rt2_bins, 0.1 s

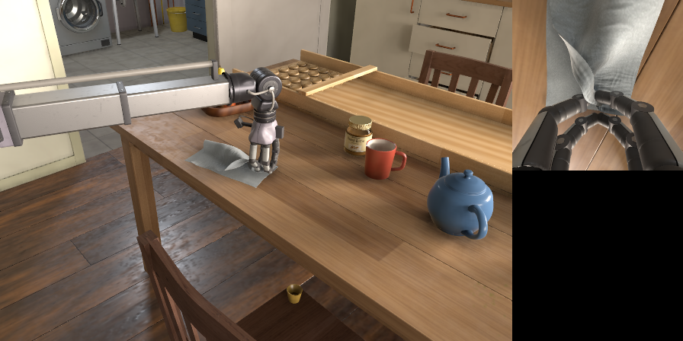R 929 238 781, 0 0 -100, 50 86 0, 0, tips 17 -9 146, 18 3 142, -18 5 146, -18 -4 146. Camera 805 -833 1423, 8 85 -52, 100 -9 0

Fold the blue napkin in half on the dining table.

0 128 128 130 140 125 128 255 128 128 128 128 128 128 128 128 128 128 128 128
